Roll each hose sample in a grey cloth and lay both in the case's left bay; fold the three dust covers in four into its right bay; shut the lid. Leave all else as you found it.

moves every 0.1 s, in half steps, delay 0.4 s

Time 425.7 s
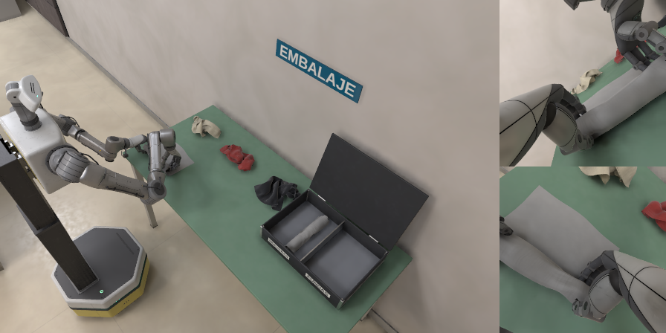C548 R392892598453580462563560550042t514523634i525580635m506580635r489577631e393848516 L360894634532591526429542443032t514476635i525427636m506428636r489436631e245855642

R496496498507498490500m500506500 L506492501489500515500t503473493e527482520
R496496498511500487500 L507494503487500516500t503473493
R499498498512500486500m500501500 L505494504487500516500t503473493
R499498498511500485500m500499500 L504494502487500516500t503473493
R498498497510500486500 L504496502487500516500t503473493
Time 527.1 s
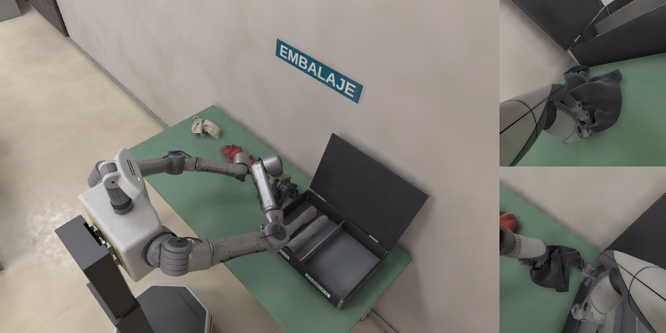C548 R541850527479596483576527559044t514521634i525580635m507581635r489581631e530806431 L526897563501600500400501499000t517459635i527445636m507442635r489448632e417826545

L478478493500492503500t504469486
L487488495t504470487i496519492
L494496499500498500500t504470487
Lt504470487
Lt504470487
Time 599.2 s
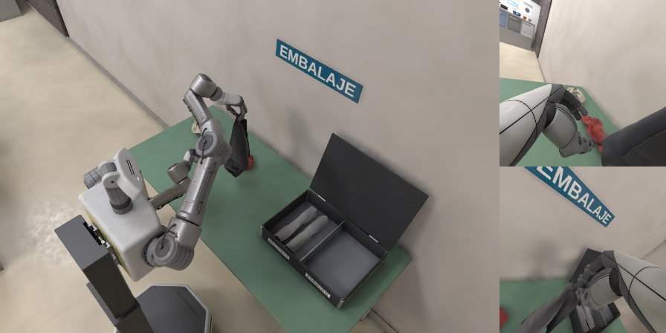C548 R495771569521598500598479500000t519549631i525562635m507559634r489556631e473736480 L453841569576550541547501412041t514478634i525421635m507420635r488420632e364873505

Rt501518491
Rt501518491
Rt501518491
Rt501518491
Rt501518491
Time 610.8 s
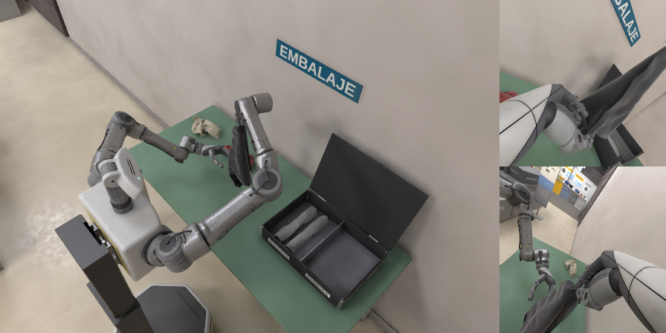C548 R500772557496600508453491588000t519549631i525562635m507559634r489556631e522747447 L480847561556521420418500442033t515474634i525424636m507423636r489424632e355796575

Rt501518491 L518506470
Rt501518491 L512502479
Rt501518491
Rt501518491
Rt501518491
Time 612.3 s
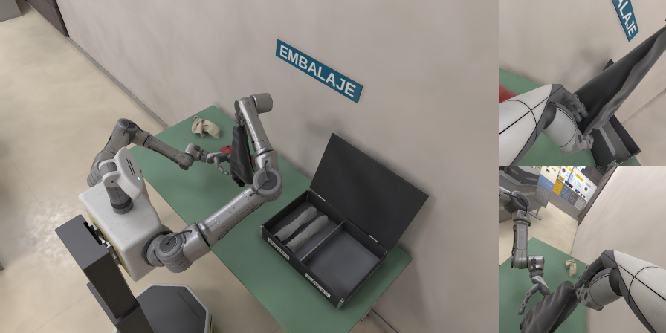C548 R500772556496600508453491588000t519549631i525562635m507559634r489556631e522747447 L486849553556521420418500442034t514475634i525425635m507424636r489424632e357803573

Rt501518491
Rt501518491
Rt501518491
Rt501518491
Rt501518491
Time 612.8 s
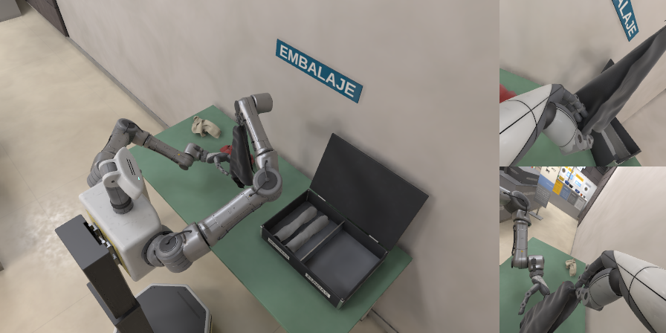C548 R500772556496600508453491588000t519549631i525562635m507559634r489556631e522747447 L486849553556521420418500442034t514475634i525425635m507424636r489424632e357803573

Rt501518491 L500498493t500497500i500503500m500504499r500503500
Rt501518491 L497500490t500496500i500501500m500502499r500506500
Rt501518491 L497502485t501489498i500505499m500504499
Rt501518491 L496502483t500499500i500501500m500502500r500502500
Rt501518491 L498502484t500498500i500504500m500504500r500503500
Rt501518491 L504500485t500500502m500504501r500503500
Rt501518491 L505502489i500504500m500504500
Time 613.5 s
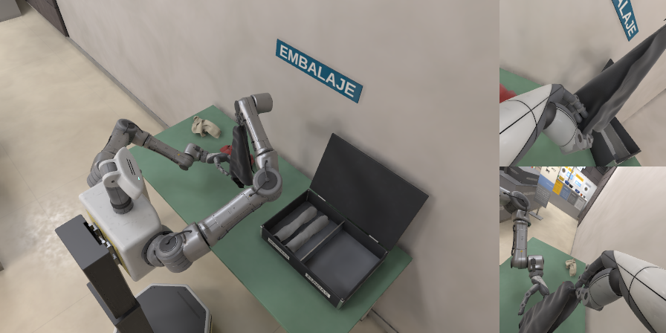C548 R500772556496600508453491588000t519549631i525562635m507559634r489556631e522747447 L486849552556521420418500442029t515472634i525426635m507426635r489428632e356804573

Rt501518491 L503500493t501497500i500504500m500503500r500502500
Rt501518491 Lt501489497i500506499m500504499r500504500
Rt501518491 Lt502479493i499511497m500507498r500505500
Rt501518491 Lt503474490i498514495m500508497r500505500
Rt501518491 Lt502480491m500507497
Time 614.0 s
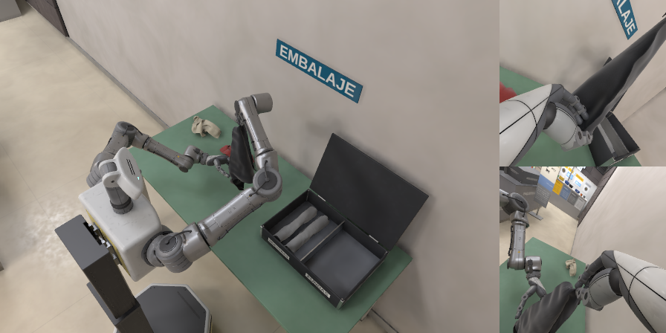C548 R500772556496600508453491588000t519549631i525562635m507559634r489556631e522747447 L486850550556521420418500442020t515468635i525431635m507432635r489432631e356807572

Rt501518491 Lt501485493i499510496r500503500
Rt501518491 Lt501485493
Rt501518491 Lt501486494m499503500
Rt501518491 Lt501486494i498511496r500501500
Rt501518491 Lt501485494i498512496m500504500r500501500
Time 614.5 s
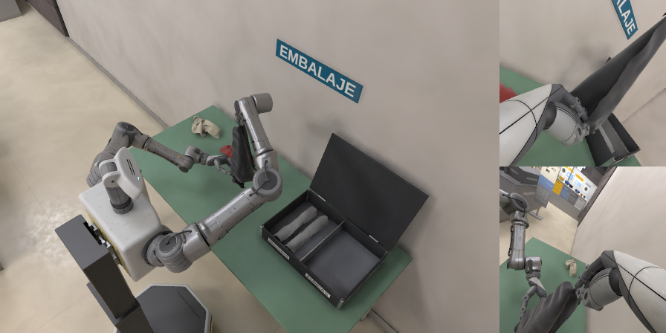C548 R500772556496600508453491588000t519549631i525562635m507559634r489556631e521747447 L486850549556521420418500442000t518452630i524439633m507440632r489438632e356807572

Rt501518491 Lt501485494i498513496r500502500
Rt501518491 Lt501484493
Rt501518491 Lt501484493i498514495m500504498r500502500
Rt501518491 L492492506504500502500t501483492i497515494m499505498r500502500
Rt501518491 L481486518506498505500t501483492
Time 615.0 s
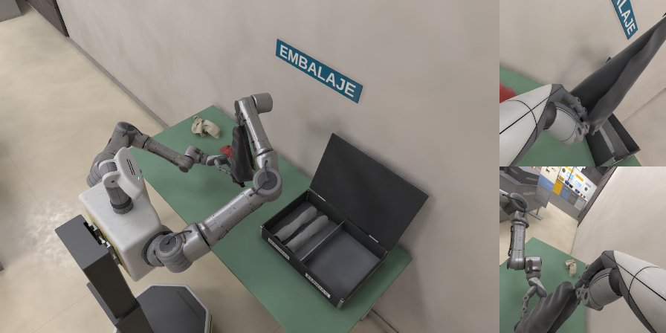C548 R500772556496600508453491588000t519549631i525562635m507559634r489556631e521747447 L486850550556521420418500442000t519451630i525438634m506442633r489440632e356807572

Rt501518491 L473482524509496506500t501483492
Rt501518491 L471480525509496506500t501483492
Rt501518491 L474480526509498506500t501483492r500501500
Rt501518491 L476482525509498506500t501483492
Rt501518491 L476480525510498507500t501483492
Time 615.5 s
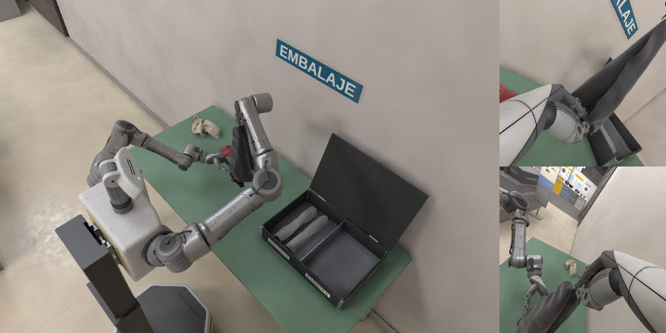C548 R500772556496600508453491588000t519549631i525562635m507559634r489556631e521747447 L483848553557525421419499442000t519451631i525438635m506443633r489443632e352803573

Rt501518491 L474482526510498507500t501483492
Rt501518491 L483484517t501483492
Rt501518491 L492494503t501483492
Rt501518491 Lt501483492
Rt501518491 L499500496501498502500t501483492
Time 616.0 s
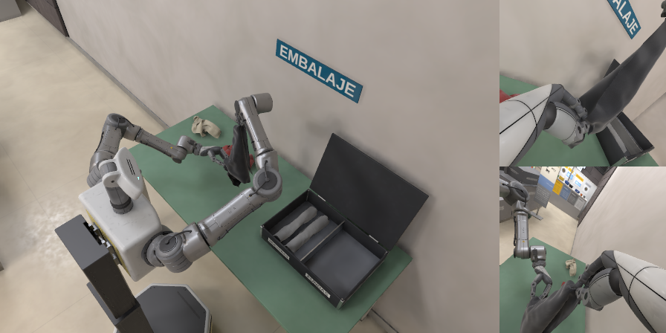C548 R500772556496600508453491588000t519549631i525562635m507559634r489556631e522747447 L476844561557535426420500439000t519451631i524438635m506443633r489444632e346792574

Rt501518491 L499498496t501483492
Rt501518491 Lt501483492
Rt501518491 Lt501483492
Rt501518491 Lt501483492
Rt501518491 Lt501483492
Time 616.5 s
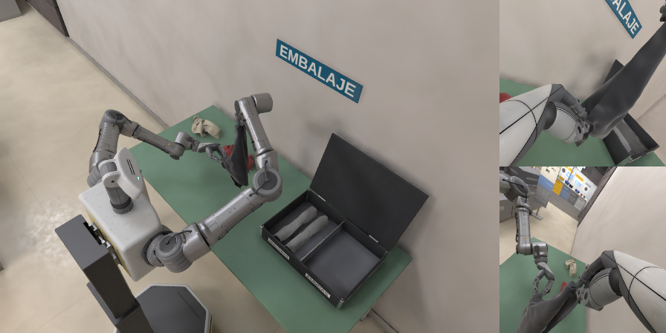C548 R500772557496600508453491588000t519549631i525562635m507559634r489556631e522747447 L474843563557538427421500438000t519450631i524438635m506443633r489444632e345791574

Rt501518491 Lt501483492
Rt501518491 Lt501483492
Rt501518491 Lt501483492
Rt501518491 Lt501483492
Rt501518491 Lt501483492
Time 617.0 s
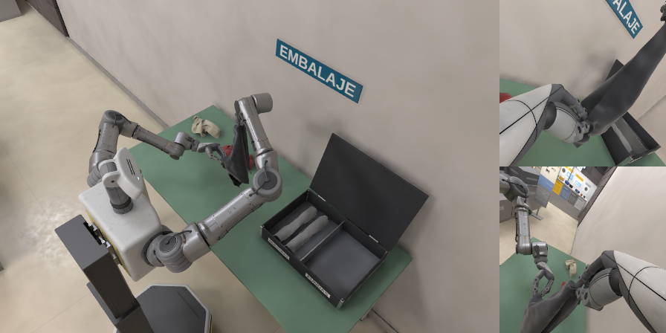C548 R500772556496600508453491588000t519549631i525562635m507559634r489556631e522747447 L474843563557538427421500438000t519450631i525438635m506443633r489444632e345791574

Rt501518491 Lt501483492
Rt501518491 Lt501483492
Rt501518491 Lt501483492
Rt501518491 Lt501483492
Rt501518491 Lt501483492
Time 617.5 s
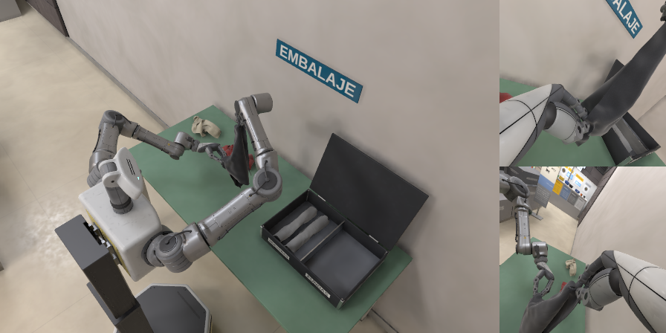C548 R500772556496600508453491588000t519549631i525562635m507559634r489556631e522747447 L474843563557538427421500438000t519450631i525438635m506443633r489444632e345791574

Rt501518491 Lt501483492
Rt501518491 Lt501483492
Rt501518491 Lt501483492
Rt501518491 Lt501483492
Rt501518491 Lt501483492
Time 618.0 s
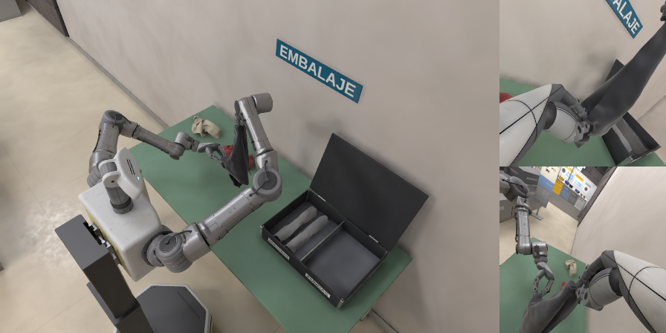C548 R500772556496600508453491588000t519549631i525562635m507559634r489556631e522747447 L474843563557538427421500438000t519450631i525438635m506443633r489444632e345791574

Rt501518491 Lt501483492
Rt501518491 Lt501483492
Rt501518491 Lt501483492
Rt501518491 Lt501483492
Rt501518491 Lt501483492
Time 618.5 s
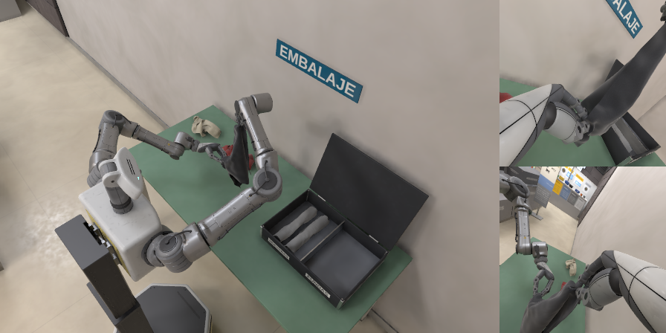C548 R500772556496600508453491588000t519549631i525562635m507559634r489556631e522747447 L474843563557538427421500438000t519450631i525438635m506443633r489444632e345791574

Rt501518491 Lt501483492
Rt501518491 Lt501483492
Rt501518491 Lt501483492
Rt501518491 Lt501483492
Rt501518491 Lt501483492
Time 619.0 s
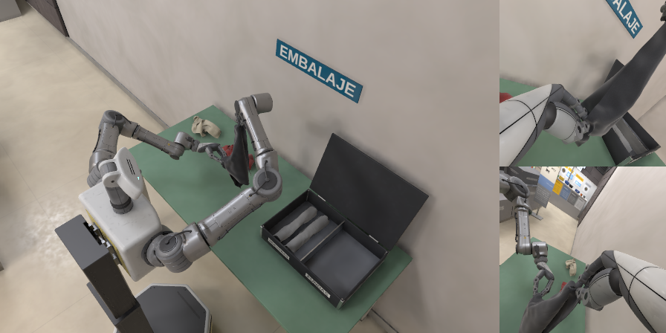C548 R500772556496600508453491588000t519549631i525562635m507559634r489556631e522747447 L474843563557538427421500438000t519450631i525438635m506443633r489444632e345791574

Rt501518491 Lt501483492
Rt501518491 Lt501483492
Rt501518491 Lt501483492
Rt501518491 Lt501483492
Rt501518491 Lt501483492
Rt501518491 Lt501483492
Rt501518491 Lt501483492
Rt501518491 Lt501483492
Rt501518491 Lt501483492
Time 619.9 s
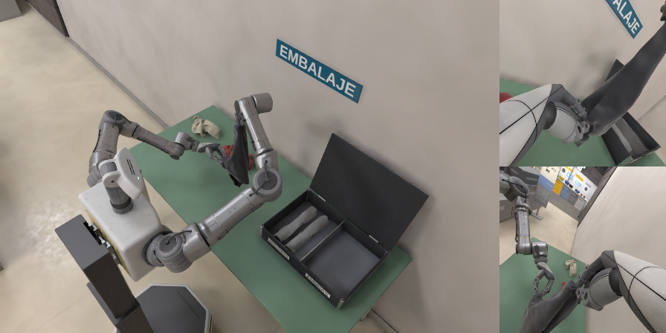C548 R500772556496600508453491588000t519549631i525562635m507559634r489556631e522747447 L474843563557538427421500438000t519450631i525438635m506443633r489444632e345791574

Rt501518491 Lt501483492
R501500494t501518491 L500496497t501483492
R506506491500508500500t501518491 L501486504508500504500t501483492
R512514486500520500500t501518491 L501474512514498510500t501483492
R517516483502524499500t501518491 L502468513516498513500t501483492
R518516485502524499500t501518491 L502468513519498513500t501483492
R517518486500524500500t501518491e508494480 L502468516519496513500t501483492
R517518486500524500500t501518491 L502470516519498513500t501483492
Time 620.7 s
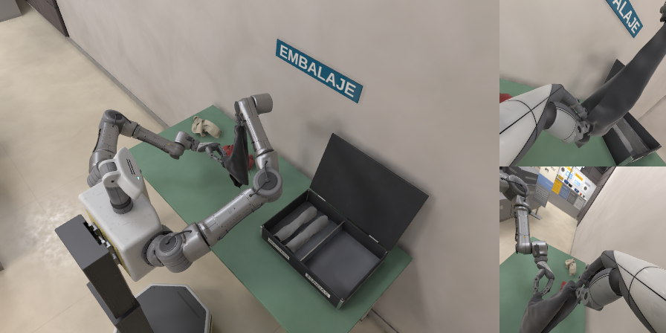C548 R501773556496600508458492590000t519549631i525562635m507559634r489556631e523747444 L474842565556542429421500438000t519450631i525438635m506443633r489444632e345788574

R517516486500524500500t501518491 L502468516519498513500t501483492
R517518486500524500500t501518491 L502468516518498512500t501483491i498516494
R518520485500524500500t501518491 L500470514516498513500t501483491
R517518486502524499500t501518491 L502468513518498515500t501483492
R517518486502524499500t501518491 L503468515519498513500t501483492m500504498
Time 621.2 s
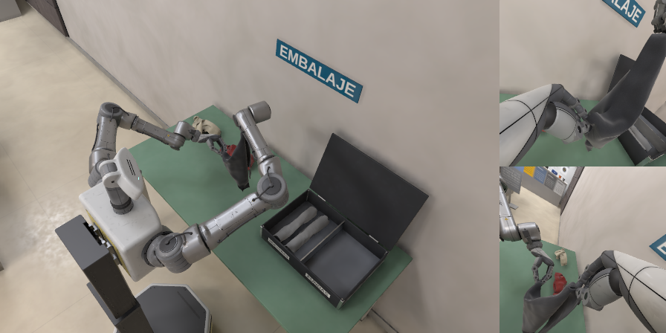C548 R506778553498600508480491598000t519549631i525562635m507559634r489556631e526745437 L475834570551560439423501437000t519450631i524438635m506443633r489444632e346776575

R518518485500524500500t501518491 L503470515519498513500t501483492
R517518486500524500500t501518491 L503470515518496515500t501483492r500501500
R517518486500524500500t501518491 L502470513519496513500t501482492
R517518486500524500500t501518491 L502470513519498513500t501482492
R517518486500524500500t501518491 L503470515519498513500t501482492
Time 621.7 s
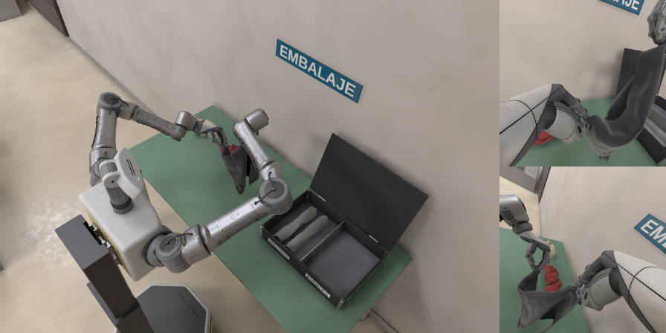C548 R511784550501600509503491600000t519549631i525562635m507559634r489556631e529746433 L475827576544575451424502435000t519450631i526439635m506443633r489444632e349763575

R517518486500524500500t501518491 L503468515519498513500t501482491m500505498
R518518487500524500500t501518491e500502500 L503470515518498515500t501482491
R517518486500524500500t501518491 L503470515518498515500t501482491i496517493
R517518486502524499500t501518491 L503470515518498512500t501482491
R517518486502524499500t501518491 L503470515518498512500t501482491
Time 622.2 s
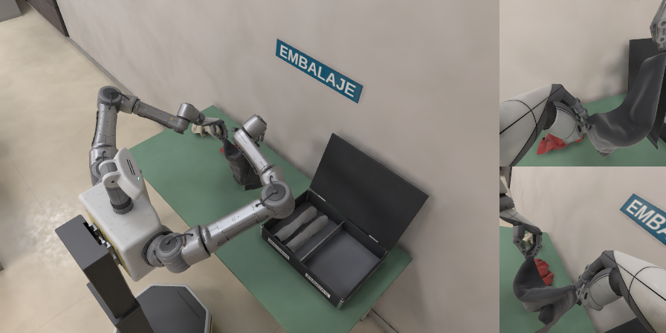C548 R516789547502600508526491596000t519549631i525562635m507559634r489556631e530747431 L475820582535587466425504434000t519450631i526438635m506444633r489445632e352755574

R517518486499524498500t501518491 L503470515519496513500t501482491
R517518486499524498500t501518491 L503470515519496513500t501482491
R517518486500524500500t501518491 L503472515519498513500t501482491
R518518487500524500500t501518491 L502472513519498513500t501482491
R518518487500524500500t501518491 L502470513518498515500t501482491
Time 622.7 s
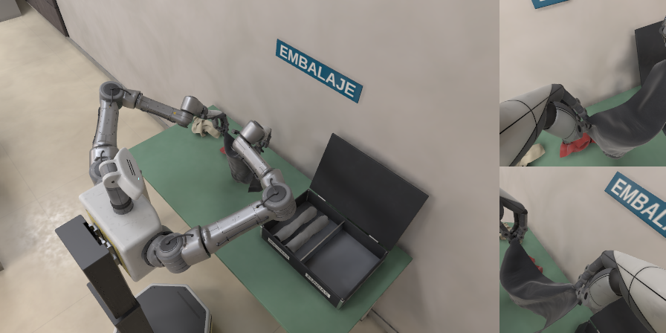C548 R521795544504600508547491588000t519550631i525562635m507559634r489556631e531748430 L476812588524595482426506433000t519449631i524438635m505446632r489445632e357748573

R517518486500524500500t501518491 L503470515518498515500t501482491
R515518487500524500500t501518491 L503472515518498512500t501482491
R510510490500514500500t501518491 L502482506512498506500t501482491
Rt501518491 Lt501482491
R499498496499502498500t501518491 Lt501482491
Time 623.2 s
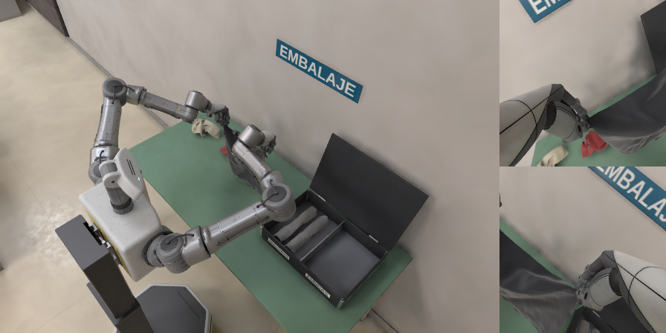C548 R526800541506600507566491574000t519550631i525562635m507559634r489556631e531751431 L476805594511599499427508432000t519449631i524438635m505446632r489445632e363743571

Rt501518491 Lt501482491
R499498498500500500500t501518491 Lt501482491
Rt501518491 Lt501482491
Rt501518491 Lt501482491
R499498496t501518491 Lt501482491
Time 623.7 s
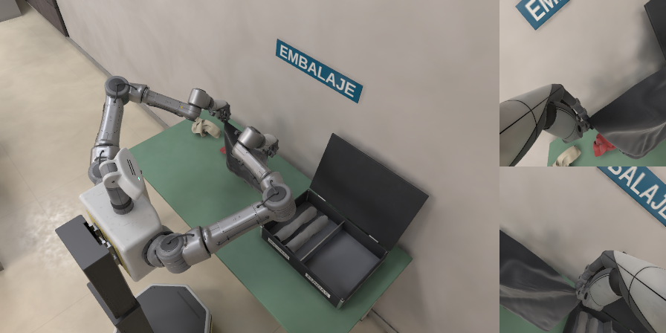C548 R528803540507600506573491568000t519550631i525562635m507559634r489556631e531751432 L476803596507600506427509432000t519449631i524438635m505446632r489445632e364742571

Rt501518491 Lt501482491
Rt501518491 Lt501482491
Rt501518491 Lt501482491
Rt501518491 Lt501482491
Rt501518491 Lt501482491
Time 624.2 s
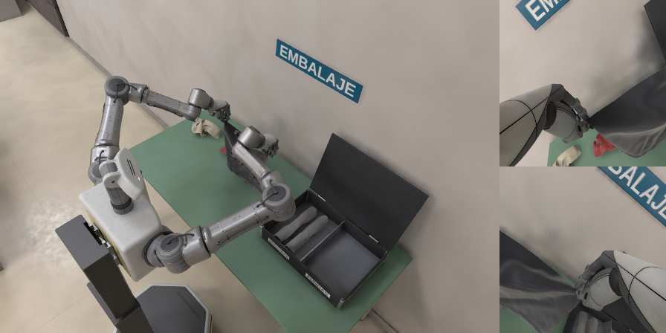C548 R528803540507600506573491568000t519550631i525562635m507559634r489556631e531751432 L476803596507600506427509432000t519449631i524438635m505446632r489445632e364742571

Rt501518491 Lt501482491
Rt501518491 Lt501482491
Rt501518491 Lt501482491
Rt501518491 Lt501482491
Rt501518491 Lt501482491
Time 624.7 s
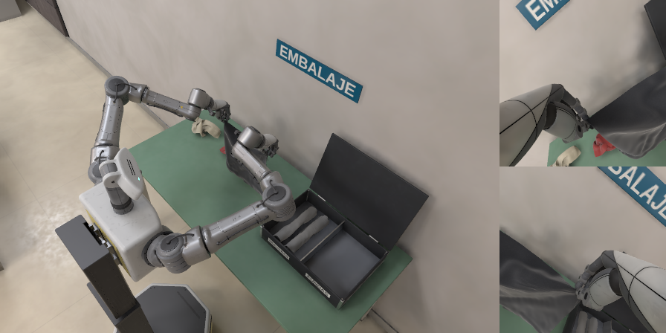C548 R528803540507600506573491568000t519550631i525562635m507559634r489556631e531751432 L476803596507600506427509432000t519449631i524438635m505446632r489445632e364742571

Rt501518491 Lt501482491
Rt501518491 Lt501482491
Rt501518491 Lt501482491
Rt501518491 Lt501482491
Rt501518491 Lt501482491
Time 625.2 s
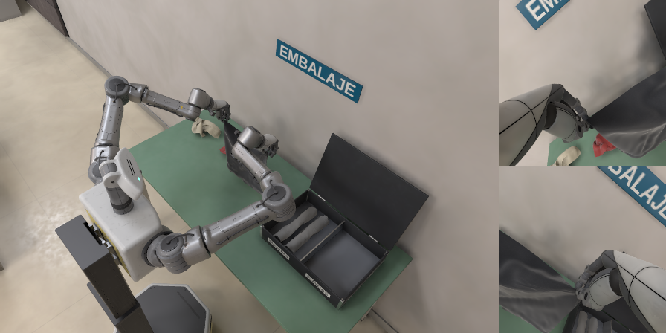C548 R528803540507600506573491568000t519550631i525562635m507559634r489556631e531751432 L476803596507600506427509432000t519449631i524438635m505446632r489445632e364742571

Rt501518491 Lt501482491
Rt501518491 Lt501482491
Rt501518491 Lt501482491
Rt501518491 Lt501482491
Rt501518491 Lt501482491
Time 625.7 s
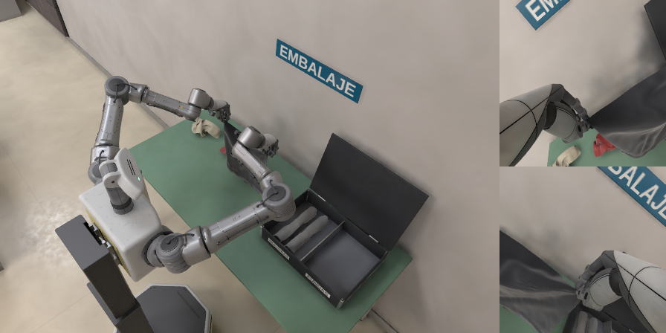C548 R528803540507600506573491568000t519550631i525562635m507559634r489556631e531751432 L476803596507600506427509432000t519449631i524438635m505446632r489445632e364742571

Rt501518491 Lt501482491
Rt501518491 Lt501482491
Rt501518491 Lt501482491
R502500499t501518491 L502498499t501482491
R512510506t501518491e496504512 L510510510501500502500t501482491
R524522517t501518491 L521522522t501482491
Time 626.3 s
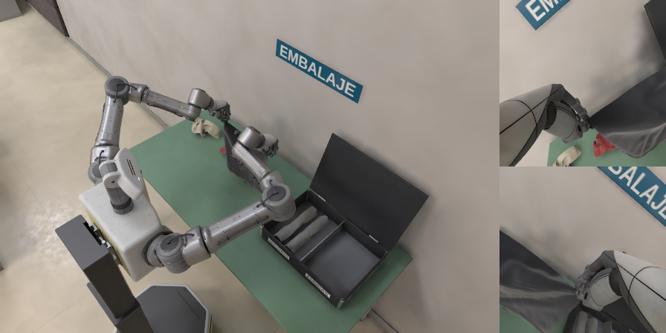C548 R528803540507600506573491568000t519550631i525562635m507559634r489556631e531751432 L476803596507600506427509432000t519449631i524438635m505446632r489445632e364742571

R531528522t501518491 L528528526t501482491e542516504
R530532518t501518491 L525530524t501482491e538514502
R507530500t501518491 L505530504500500500500t501482491
R482530481501500502500t501518491 L483530483t501482491
R470532472t501518491 L472530471500500500500t501482491
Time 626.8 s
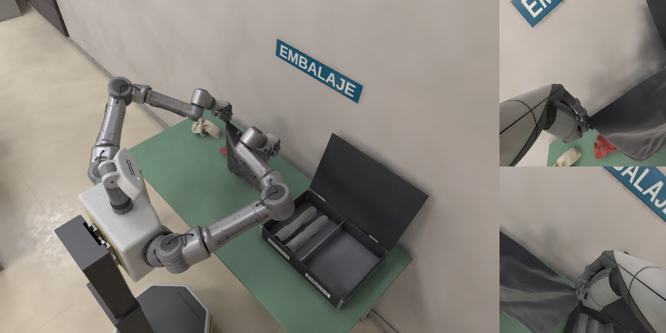C548 R533807544506600505573492568000t519550631i525562635m507559634r489556631e530754435 L480807600506600506427508432000t519449631i524438635m505446632r489445632e369744571

R473534472t501518491 L470534472t501482491
R475536476t501518491 L474536474t501482491
R477538475498500501500t501518491 L475540476498500501500t501482491
R473540472t501518491 L473538472t501482491
R468540469498500501500t501518491e505518494 L468538469500500503500t501482491
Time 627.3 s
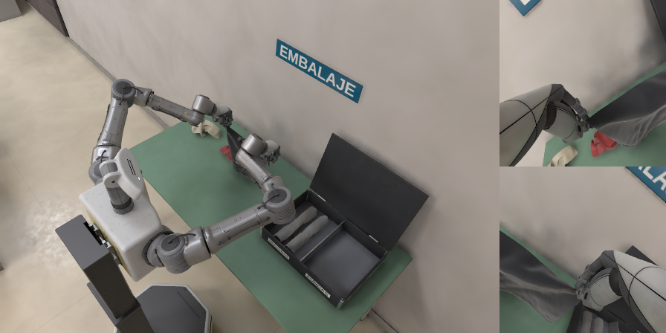C548 R530816541506600506573492568000t519550631i525562635m507559634r489556631e532759433 L477816598506600506427508432000t519449631i524438635m505446632r489445632e367748573

R466538465500500503500t501518491e504516495 L464538467498500504500t501482491
R466538465t501518491 L464540467t501482491
R467540467498500501500t501518491 L466540465t501482491
R468540469497500502500t501518491 L467540467t501482491
R467542467t501518491 L467540467498500501500t501482491e490516503
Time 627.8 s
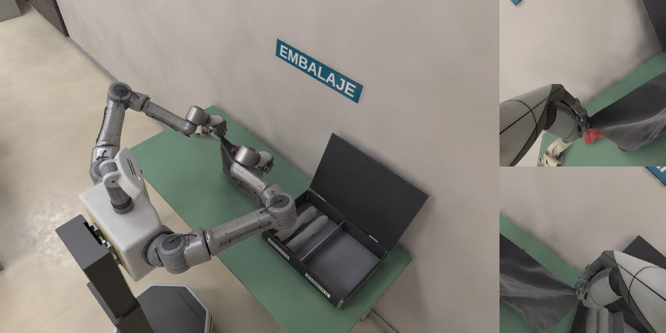C548 R522827534505600505573493568000t519550631i525562635m507559634r489556631e534764430 L469827591504600505427506432000t519449631i524438635m505446632r489445632e361753574

R467540467t501518491 L467540467t501482491
R467540467t501518491 L467538467498500501500t501482491
R467540467498500501500t501518491 L467538467497500502500t501482491
R466540465t501518491e501522502 L467540467t501482491
R465540468498500501500t501518491 L467540467t501482491
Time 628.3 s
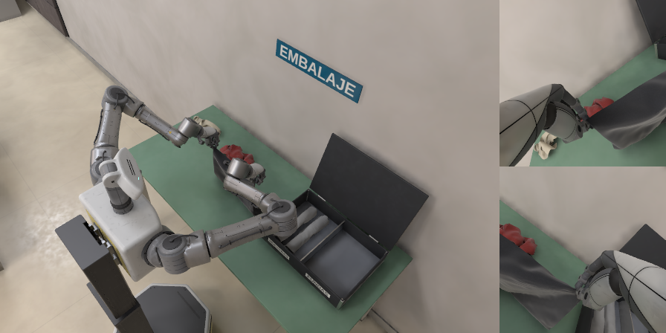C548 R513839525504600504573495568000t519550631i525562635m507559634r489556631e535771428 L460839582504600504427505432000t519449631i524438635m505446632r489445632e356758575

R464542467t501518491 L464540467498502501500t501482491
R465540464498500504500t501518491 L463542465t501482491
R463540462t501518491 L462540463498500504500t501482491
R463542462t501518491 L463540462t501482491
R462542463498500501500t501518491e495532503 L465540464t501482491e490524500
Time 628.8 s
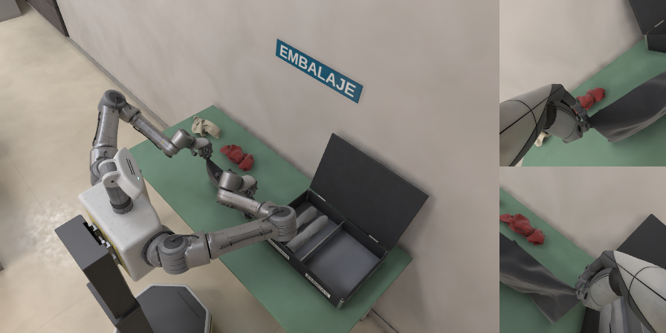C548 R503851517503600503573496568000t519550631i525562635m507559634r489556631e536779428 L450850573502600502426503432000t519449631i524438635m505446632r489445632e350765575

R462542463497500502500t501518491e495530506 L462542463498500501500t501482491e493524500
R463540465t501518491e493534505 L460542464497500502500t501482491
R463540465498500501500t501518491 L462540463t501482491
R465534464498500501500t501518491 L466532465t501482491
R466528465t501518491 L466526465t501482491
